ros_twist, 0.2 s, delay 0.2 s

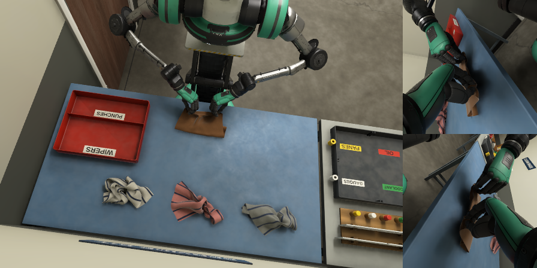R 317 -80 869, 44 0 -90, 9 100 4, 0, tips 16 47 120, 21 59 125, 4 57 124, -13 54 122, -27 57 109. L 308 64 872, 45 1 -89, -7 100 -2, 0, tips 17 -45 122, 22 -59 125, 4 -58 124, -13 -53 122, -28 -55 109. Base. Camera 909 -25 2083, -36 2 -93, -13 99 7

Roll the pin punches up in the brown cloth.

right_twist: {linear: {x: -0.005, y: 0.002, z: -0.038}, angular: {x: 0.00, y: 0.00, z: 0.00}}
right_gripper: {position: 0.000}
right_thumb: {thumb_x: 0.000, thumb_y: 0.000, thumb_z: 0.000}
right_index: {index_x: 0.000, index_y: 0.000, index_z: 0.000}
right_middle: {middle_x: 0.000, middle_y: 0.000, middle_z: 0.000}
right_ring: {ring_x: 0.000, ring_y: 0.000, ring_z: 0.000}
right_little: {little_x: 0.000, little_y: 0.000, little_z: 0.000}
left_twist: {linear: {x: 0.001, y: 0.000, z: -0.043}, angular: {x: 0.00, y: 0.00, z: 0.00}}
left_gripper: {position: 0.000}
left_thumb: {thumb_x: 0.000, thumb_y: 0.000, thumb_z: 0.000}
left_index: {index_x: 0.000, index_y: 0.000, index_z: 0.000}
left_middle: {middle_x: 0.000, middle_y: 0.000, middle_z: 0.000}
left_ring: {ring_x: 0.000, ring_y: 0.000, ring_z: 0.000}
left_little: {little_x: 0.000, little_y: 0.000, little_z: 0.000}
cmd_vel: {linear: {x: 0.000, y: 0.000}, angular: {z: 0.00}}
